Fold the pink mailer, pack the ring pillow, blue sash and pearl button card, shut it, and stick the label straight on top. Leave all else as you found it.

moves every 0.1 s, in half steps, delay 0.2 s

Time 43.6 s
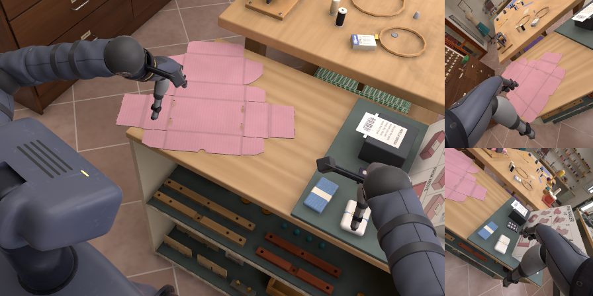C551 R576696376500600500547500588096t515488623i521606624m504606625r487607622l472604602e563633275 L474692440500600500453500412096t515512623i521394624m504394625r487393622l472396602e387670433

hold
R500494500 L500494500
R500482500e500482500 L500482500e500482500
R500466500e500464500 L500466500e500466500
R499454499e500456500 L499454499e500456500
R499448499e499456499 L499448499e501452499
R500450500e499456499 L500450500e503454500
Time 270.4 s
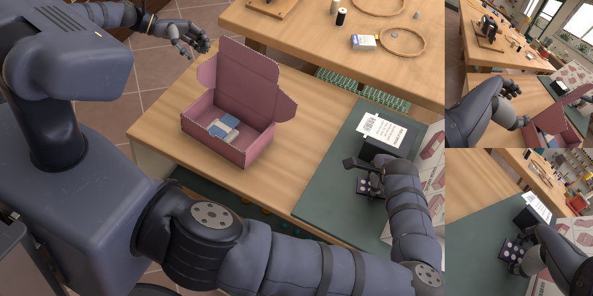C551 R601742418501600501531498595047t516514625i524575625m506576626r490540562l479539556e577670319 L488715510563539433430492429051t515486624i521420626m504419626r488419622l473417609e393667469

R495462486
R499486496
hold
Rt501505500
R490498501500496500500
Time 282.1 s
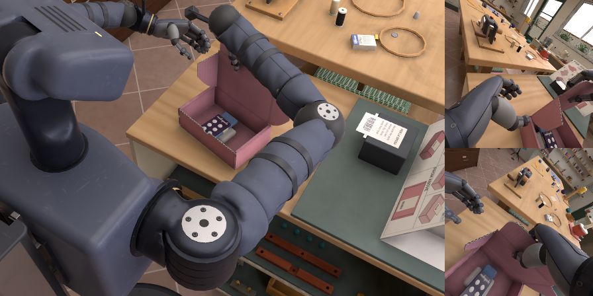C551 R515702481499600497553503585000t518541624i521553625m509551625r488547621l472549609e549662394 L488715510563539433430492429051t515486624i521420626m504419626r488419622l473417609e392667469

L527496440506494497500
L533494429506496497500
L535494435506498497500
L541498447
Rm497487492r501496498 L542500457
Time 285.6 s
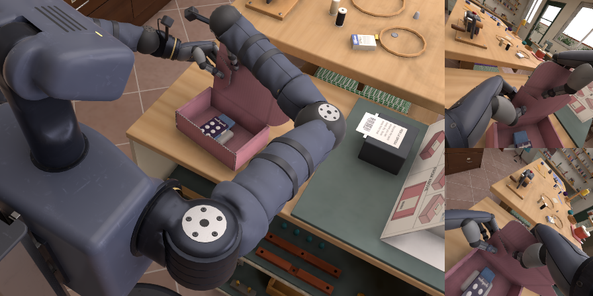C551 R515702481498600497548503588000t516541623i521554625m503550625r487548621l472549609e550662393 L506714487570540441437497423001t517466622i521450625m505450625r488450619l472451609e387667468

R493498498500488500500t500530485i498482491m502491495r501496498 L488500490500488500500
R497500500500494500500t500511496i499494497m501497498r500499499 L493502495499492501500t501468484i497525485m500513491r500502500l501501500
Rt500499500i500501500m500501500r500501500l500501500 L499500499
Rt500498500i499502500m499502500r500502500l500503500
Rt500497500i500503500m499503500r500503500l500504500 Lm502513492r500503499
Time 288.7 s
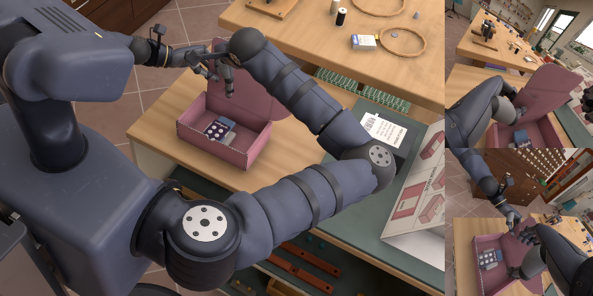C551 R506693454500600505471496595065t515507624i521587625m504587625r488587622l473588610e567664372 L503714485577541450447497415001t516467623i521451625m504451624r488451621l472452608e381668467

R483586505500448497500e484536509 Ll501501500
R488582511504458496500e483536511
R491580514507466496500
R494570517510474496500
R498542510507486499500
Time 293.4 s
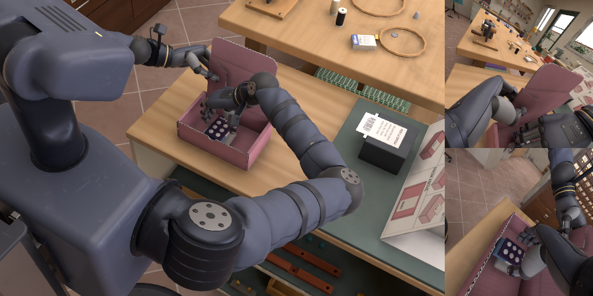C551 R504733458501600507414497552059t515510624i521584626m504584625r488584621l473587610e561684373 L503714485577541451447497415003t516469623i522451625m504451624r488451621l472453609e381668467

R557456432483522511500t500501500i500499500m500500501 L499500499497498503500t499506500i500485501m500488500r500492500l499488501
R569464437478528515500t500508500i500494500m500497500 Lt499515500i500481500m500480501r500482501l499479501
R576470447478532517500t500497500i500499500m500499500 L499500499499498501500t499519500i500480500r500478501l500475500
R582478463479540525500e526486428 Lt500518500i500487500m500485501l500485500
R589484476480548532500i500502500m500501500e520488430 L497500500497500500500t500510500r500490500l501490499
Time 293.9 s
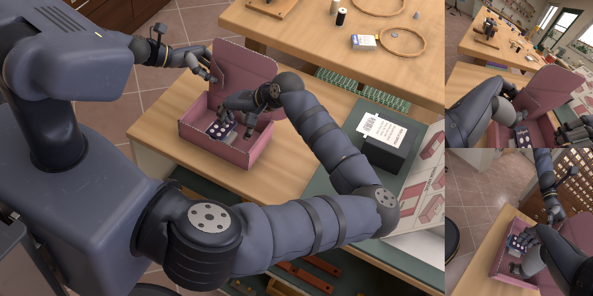C551 R516719440496600498423498563049t515516624i521580625m504581626r488581621l473583610e572677357 L502714484577541450448494415024t515477623i521437625m504439624r488442621l471441610e381666467

R594486484482554533500t500498500 L490500501
R594488490482554533500 L483498505t500501501i500495500m500495500r500494500l501492499
R592488491483554532500 L478498506t500498501
R589490494484554533500 L476498509500502500500l500496500
R586494505487552536500 L461498517500512500500e485482498
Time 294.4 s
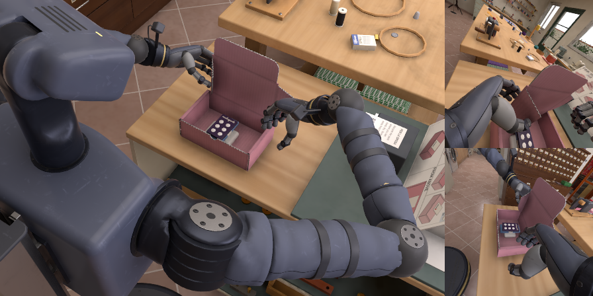C551 R539714433464593489459495591052t515514624i521580625m504580625r488581621l473583610e577674339 L500714485577540450448493415055t515494624i521423625m504423625r488423622l472421609e379665467

R584498518493550539500 L445496526501518499500t500497500m500499500e482474498
R578502535499548544500 L442478520510504499500t500496500
R569506546504546545500 L445456505521482500500t500495500
R556508552504542543500e491526522 L451438488531464499500
R540508556504536540500 L454428480536452497500
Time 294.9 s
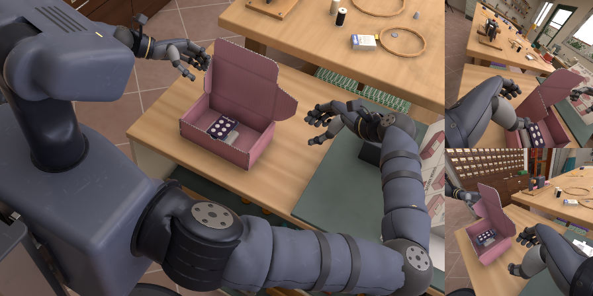C551 R561712437431572507508498600052t515513624i521580625m504581625r488581621l473583610e576676332 L489712489574542447443495418055t515490624i521420625m504420625r488419622l472417609e373661465

R516510562503526530500 L456424478537448499500e428524454
R494516568500516521500 L457426480538446497500e455514468
R483518570498510518500 L467428479540446496500e488510490
R480518564499508517500 L480430478537452499500t500496500i500504500m500504500r500504500l500505500
R487510539499506511500 L507436478525474515500t500495500i500505500m500505500r500505500
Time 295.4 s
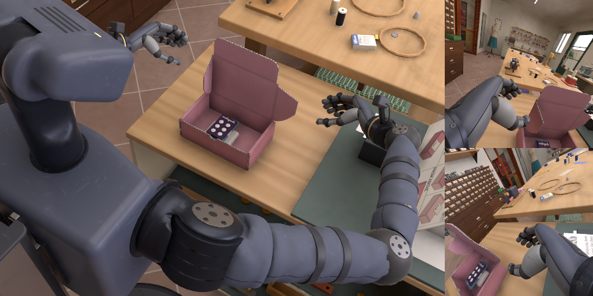C551 R569713454417547530536503593052t515513624i521580625m504581625r488581621l473583610e573684342 L476694487586550498482526405052t515487625i521420625m504419625r488419622l472417609e352664454

L536446480514498533500i500505500m500505500r500505500l500505500
L565454479505518550500t501496500i500502500m500501500
Re501500499 L585460477499526558500t501484497i499508499m500504499e590428548
L595462476497530559500t500495499i500503500m500502500e611414545
L596464477495530559500t500502500i500499500m500501500e617410534
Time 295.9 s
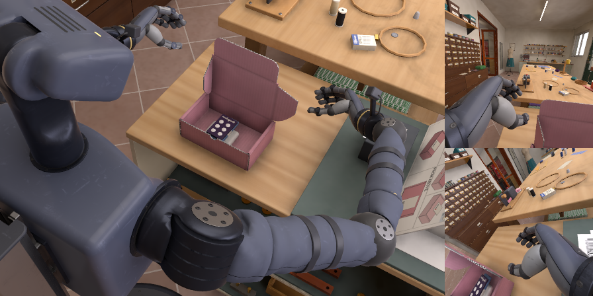C551 R566715463414539534539507592052t515513624i521580625m504581625r488581621l473583610e570687350 L480678482573565523489544411042t515482625i521425625m504424625r488424622l472423609e362659461

L597472479492528559500i500496500e632412520
L601480483492524559500
L605494493489518556500
L605504499486512553500
L588514501488508543500
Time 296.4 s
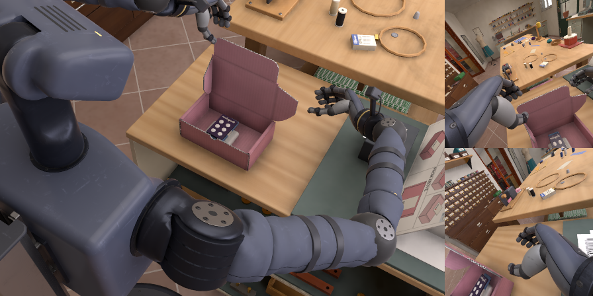C551 R566715463415540534539507592052t515513624i521580625m504581625r488581621l473583610e570687350 L507671476526597503445517418039t515480624i521426625m504426625r488424622l472423609e406633468

L565522500493506531500t500498500i500501500m500502500r500503500l500502500
L533530500496504517500t500495500m500501500
L507534499t500499500m500501500e516510496
L496524501t500495499i500502500m500501500
Lt500501500
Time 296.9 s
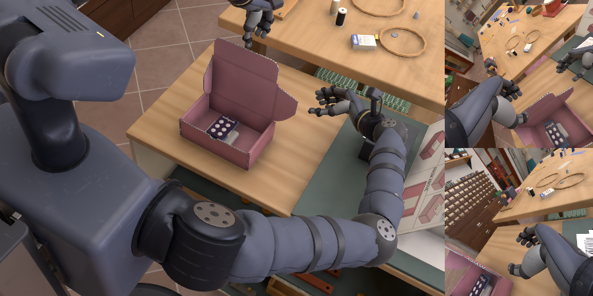C551 R566716462415540534539507592052t515513624i521580625m504581625r488581621l473583610e570687350 L524677475495600494438492422036t515478624i521426625m504427625r488427622l472424609e430633462

hold
hold
hold
L500528492503502497500t500501500
L502556485506506495500t500497500i500503500m500503500r500503500l500504500
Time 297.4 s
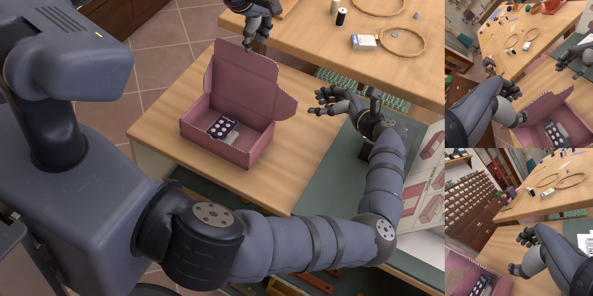C551 R566715463415540534539507592052t515513624i521580625m504581625r488581621l473583610e570687350 L524679475495600494438493422035t515478624i521428625m504428625r488427622l472425609e429633462

L502560487t500495499i500501500m500501500
L502550496501502499500t501481496i500508499m500504499
R500500500 L499544499t500497500i500501500m500501500
L499544499t501487497i500508499m500505499e500516503
L499542499t499509502i500498501m500500501e501512501
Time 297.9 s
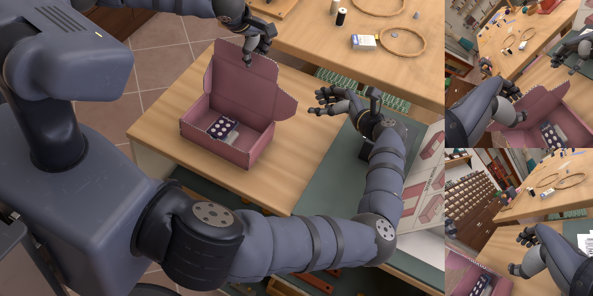C551 R566715463415540534539507592052t515513624i521580625m504581625r488581621l473583610e570687350 L524691473498600497436496423026t515472623i521431625m504430625r488430622l472428609e428639464

L499540499
L499526499
hold
hold
Lt500496500i500504500m500504500r500505500l500504500
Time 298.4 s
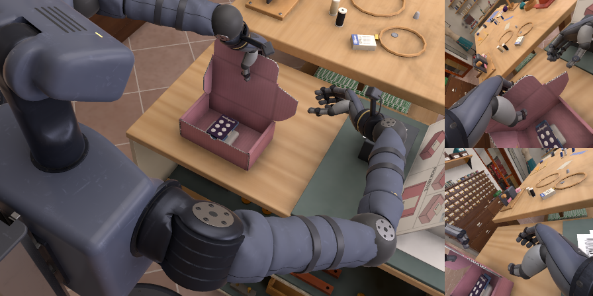C551 R566716463415540534539507592052t515513624i521580625m504581625r488581621l473583610e570687350 L524701473498600497436496423027t515474624i521432625m504431625r488430622l472428609e429643465

Li500505500m500505500r500506500l500505500
Lt500496500i500505500m500505500r500506500l500505500
Lt500496500i500505500m500505500r500506500l500505500
Li500505500m500505500r500506500l500505500
Lt500497500i500505500m500505500r500506500l500505500
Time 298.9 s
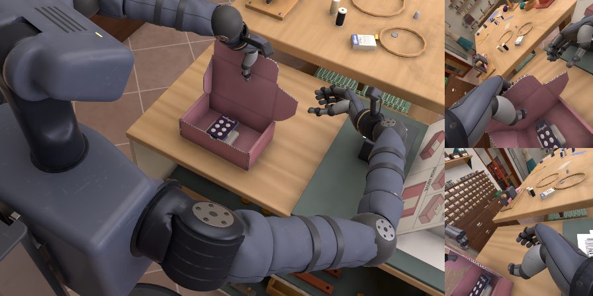C551 R566716463415540534539507592052t515513624i521580625m504581625r488581621l473583610e570687350 L524701473498600497436496423019t515471624i521436625m504436626r488436622l472433609e429643465

Lt500497500i500506500m500506500r500506499l500505500
Lt500496500i500506500m500506500r500506499l500505500
Lt500496500i500506500m500506500r500506500l500505500
Lt500496500i500506499m500506499l500505500
Lt500496500l500505500
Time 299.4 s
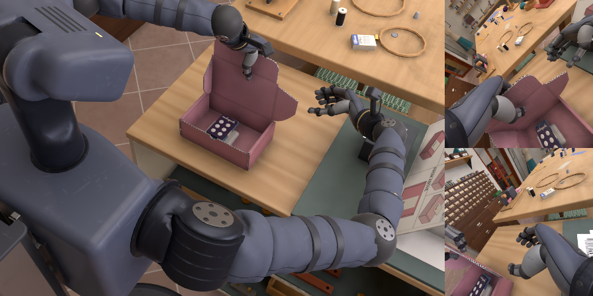C551 R566716463415540534539507592052t515513624i521580625m504581625r488581621l473583610e570687350 L524701473498600497436496423004t515465624i521446626m504446626r488447621l472442609e429643465

Lt500499500i500501500m500501500r500502500l500504500
Lt502484494i499509496m500503498r500505500l500506500
Lt504469485i499517492m500507496
Lt506460476i498524487m501511493
Lt506462477r501507496
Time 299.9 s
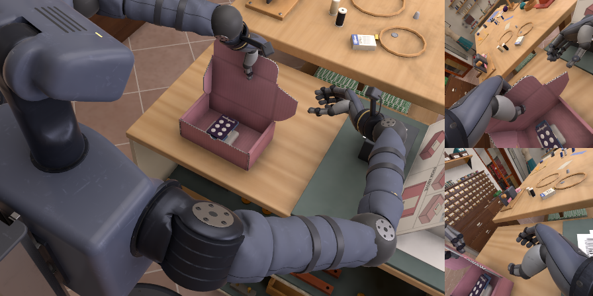C551 R566716463415540534539507592052t515513624i521580625m504581625r488581621l473583610e570687350 L524701473498600497436496423000t515461624i519448625m504449625r488451622l472450609e429643465

Li501524488m500511494r501508496
Lt504463478m497512494
Lr501506497
R494500503501502499500 Li498525486m500510494
R468498513502514496500
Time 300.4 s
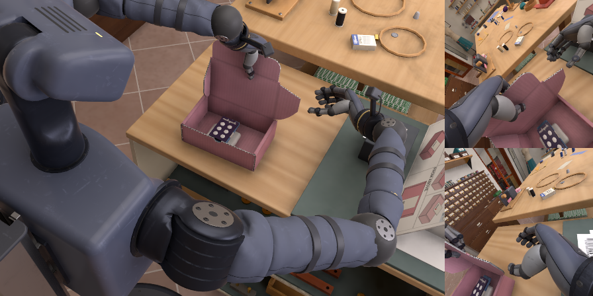C551 R566715463415540534539507592052t515513624i521580625m504581625r488581621l473583610e570687350 L524701473498600497436496423000t517460623i521448626m507450624r487454621l472451609e429643465

R441496519504524496500
R436494499506518497500
R447494475501508499500 Lt503463478m503508496
R453498464500502500500e515480460
R449500468
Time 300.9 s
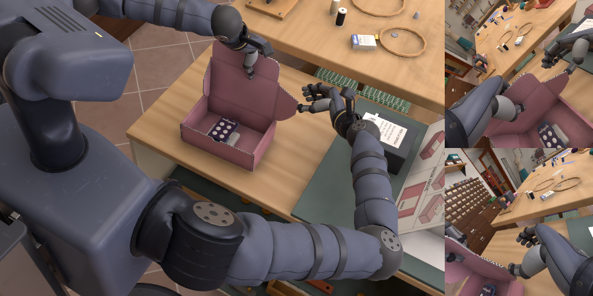C551 R556715464421541545551503586052t514514624i521580625m504581625r488581621l473583610e572687344 L524701473498600497436496423000t517461623i520448625m502451624r487454621l472451609e429643465

R444500481 Lt503462478i498523488m501510494r503507496
R441498492t502497501 Lr503509495l501502499
R442498507t502495501 Lt503461477i498521489l502503499
R447500519t503499501i500496500m500496500r500497500l500497500
R461502522t502505500m500498500l500496500 Li498519490
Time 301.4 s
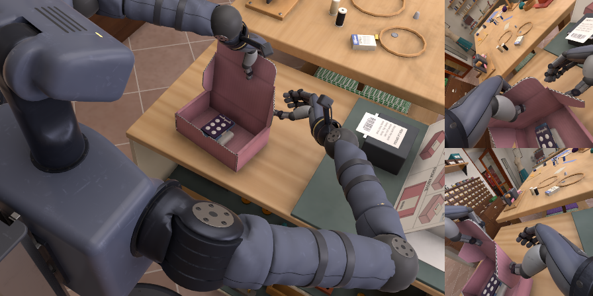C551 R542714458421541546551503586049t513517624i521580625m504581625r488581621l473583610e574682337 L523701473497600497435496424000t516462624i521451625m508451624r487451622l472450610e428643465

R474500519t503518497i500492499m500496499r500495500l500494500
R482500516t503527494i500489498m500495499r500496500 Li498521489m497510494
R485500513t502516497i500493499m500497499
R490498512t502506499i500496500m500496500r500494500l500495500
R492500510t501495502i500501501r500493500l500493500 Li498523487m497511494r502505498
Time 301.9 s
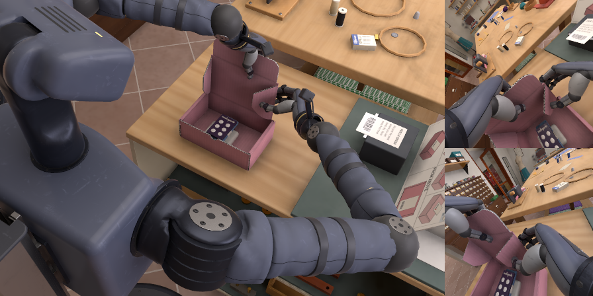C551 R533715463420541545551504586022t514534621i521569624m504575624r488575621l473577610e575677345 L524701473498600497436496423000t516461623i521449625m508451624r487454621l474453609e428643465

R494500508m500497501
R495502507t501497501i500500501r500496500l500496500
R495502507t501501500i500499500m500498500 Lm501507496
R495502507t501502500i500498500r500498500l500498500
Rm500498500
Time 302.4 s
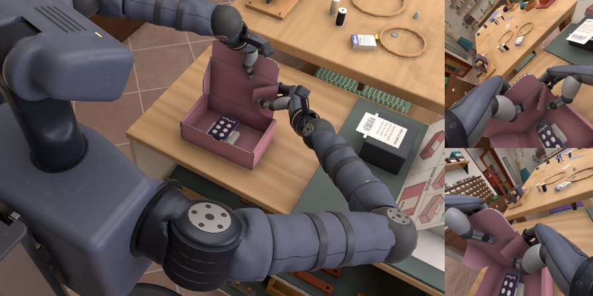C551 R532715465421541545551504586026t515529623i521570625m504571625r488568621l472570610e575676347 L524701473498600497436496423000t516461623i521449625m503452624r488454621l474453609e429643465

R501500501t501503500i500498500
R504500499t501505500i500498500m500498500r500499500l500499500
R506500497t501506499i500497499m500498499r500498500l500498500
Rt501507498i500496499m500497499r500498500
R504500499t501508498i500496499m500497499r500497500l500498500
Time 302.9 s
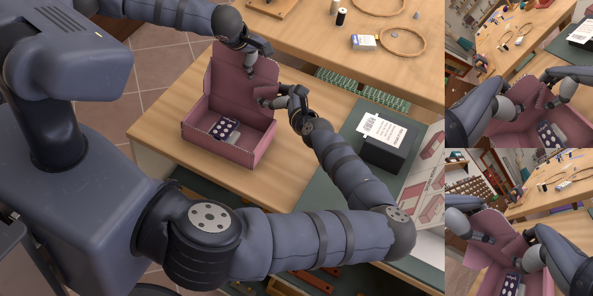C551 R532715466421541545551504586022t515531623i521567625m504569625r488566621l472568610e575676348 L524701473498600497436496423000t516461623i521449625m505451624r488454621l474453609e429643465

Rt501508498i500497500m500497500
Rt501508498i500497500l500499500
Rt500509498i500497500m500497500r500499500l500498500
Rt500510497i500496499m500497500r500498500l500497500 Lt501462478i497525487m500508496
Rt501510497i500495499m500497500r500497500
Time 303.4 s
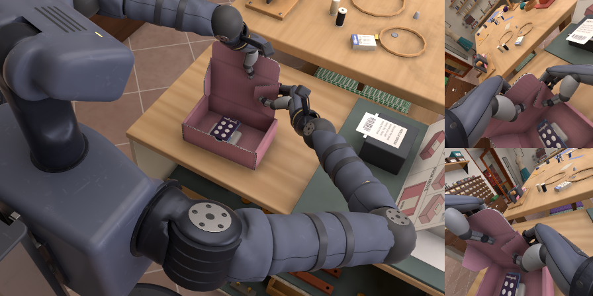C551 R533715466421541545551504586011t516537622i521562624m504565624r488563621l472566610e574677347 L524701473498600497436496423000t517461623i521448625m505451624r488454621l474453609e429643465

Rt501509497i500493498m500496499r500496500l500497500
Rt501510496i499493498r500497499 Lt500471486i498519491m501506497r501504498
Rt501512496i499492498m500496499r500497499l500498500 Lt499489496i499507497m501502499r500501499
Rt501513495r500497499l501498499 Lt500501500i500499500m500499500r500499500l500499500
Rt502515494i500491497l501497499 Lt500502500i501498500m500498500r500498500l500498500
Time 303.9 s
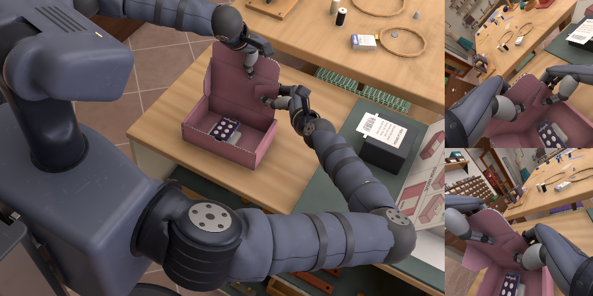C551 R533715466421541545551503586004t516541622i521559624m504561624r487561621l472562610e574677347 L524701473498600497436496423000t516461623i521448626m504451624r488454621l474453609e429643465

Rt502517493i500490496m500496499 Lt500503500i500497500m500497500r500497500l500496500
Rt502518492i500489496r501497499l500499500 Lt500503500i500496500m500496500r500496500l499495500
Rt502519492m500496499 Lt499511500i500486499m500486500r500480502l499480501
Rt502520491i499488496m500495498 Lt499509500i500486499m500486500r500482501l499482501
Rt503521490i499487495r500497499l500499500 Li500490500m500489501r500487500
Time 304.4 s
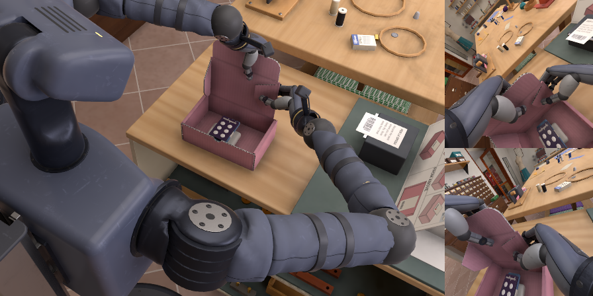C551 R533715466421541545551503586003t516541622i521559624m504560624r488560621l472561609e574677347 L524701473498600497436496423005t517465624i521444626m504446625r488450621l473448609e429643465

Rt503522490i499485495m501493498l500498500 Li500497500r500495499l500494499
Rt503523489i500485494r500496499
Rt503524488i500484493 Lt499500501i500501500m500499500
Rt503526487i499483493m500492497l501498499
hold
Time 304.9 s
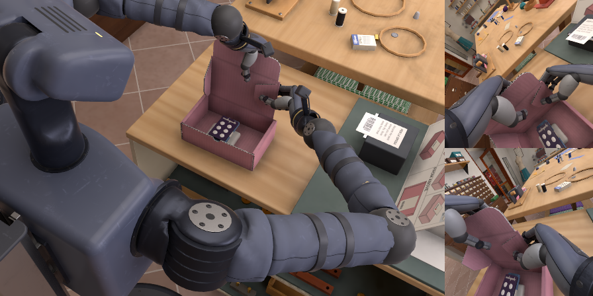C551 R533715466421541545551503586002t516542622i522559625m505559625r488560621l472560610e574677347 L524701473498600497436496423026t516474624i521432625m504433625r488433622l472430609e429643465

Rt503528485i498482492m500492496r500496499 L499496501501498499500
L494478503506492497500
Rt504529484i500480491m500491496r500496498l499500500 L487460504510484493500
Rt504530483i501479491r501495498 L484452504513482491500
L483452505513482491500
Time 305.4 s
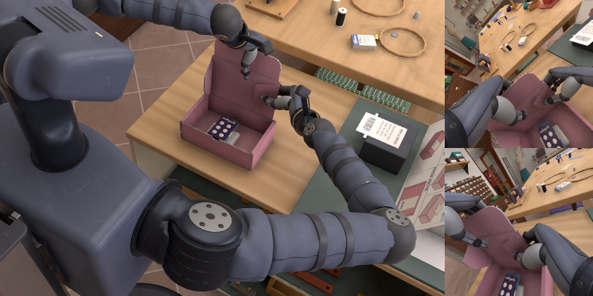C551 R533715466421541545551503586002t516542622i519559625m504559625r487559621l473559609e574677347 L523698473499600500439500421026t515473625i521432625m504433625r488432622l472430609e428642465

Rt503532482r501496499l501499500 L484452506512480492500
Rt502534480l501498500 L484456506512482492500
Rt503536478i490481491l501498500 L490472504507490496500e496478496
L496490501503496500500
Rt503537478i491479490m501491496r500495498l501497499
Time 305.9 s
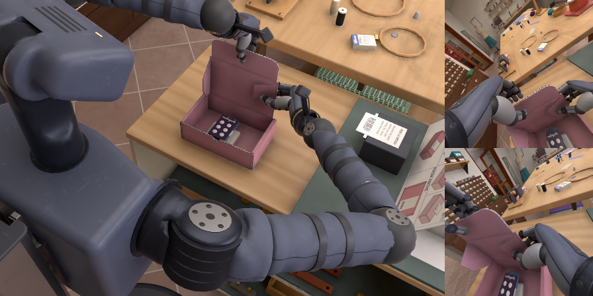C551 R533715466421541545551504586002t518541623i530556624m504558624r488559622l473559609e574677347 L519686475507599512454514412026t515473625i521432625m504433625r488432622l472430609e425635464

hold
hold
L494510508504510499500
L489520518509516495500t500495500i500504500m500504500r500505500l500504500
L489516515506512495500t500494500i500505500m500505500r500506500l500505500
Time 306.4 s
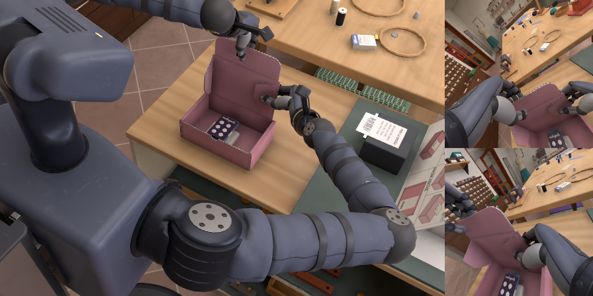C551 R533715466421541545551503586001t516542622i518559625m504559625r487558621l473558609e575677347 L519685475507599513454514413026t515473625i521432625m504433625r488432622l472430609e425633464

Rt505534479m501490495l501500500 L494506505501504499500t500494500i500505500m500505500r500506500l500505500
Lt500494500i500505500m500505500r500506500l501505500
Ri502477489l499501500 Lt500495500i500505500m500505500r500506500l501505500
Lt500494500i500505500m500505500r500506499l500505500
Lt500494500i500506500m500505500r500501499l500504500
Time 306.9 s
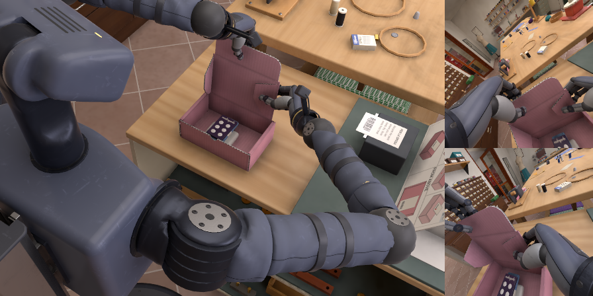C551 R532715466421540545551503586001t516542622i518559625m505558625r487558621l473557609e574677347 L518688478510598516448518417012t515466625i521439626m504439625r488440622l472436609e421636466

Lt500494500i500506500m500505500l500504500
Lt500495500i500506500m500505500l500505500
Lt500495498i500503499m500501499l500506500
L500502497503500497500t501487495i499505497m500502498r500501500l501500500
L489506485523500487500t502479491i499508496m500504497l501501500
